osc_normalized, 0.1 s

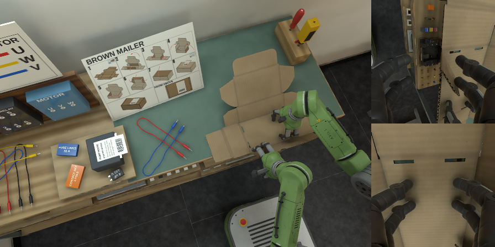R 505 -53 18, 0 0 -100, -100 -1 0, 56, tips 18 -36 147, 18 36 147, -18 36 147, -18 -36 147. L 403 88 43, 43 1 -90, 90 1 43, 62, tips 19 39 147, 18 -39 146, -18 -38 147, -18 41 147. Base. Camera 303 429 1092, 29 -9 -95, -30 -95 0

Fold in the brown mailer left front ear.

[0.000, 0.000, 0.000, 0.000, 0.000, 0.000, 0.11, 0.000, 0.000, 0.000, 0.000, 0.000, 0.000, 0.000, 0.000, 0.000, 0.000, 0.000, 0.000, 0.023, -0.011, 0.031, 0.000, 0.000, 0.000, 0.02, 0.000, 0.000, 0.000, 0.000, 0.000, 0.000, 0.000, 0.000, 0.000, 0.000, 0.000, 0.000, 0.000, 0.000, 0.000]
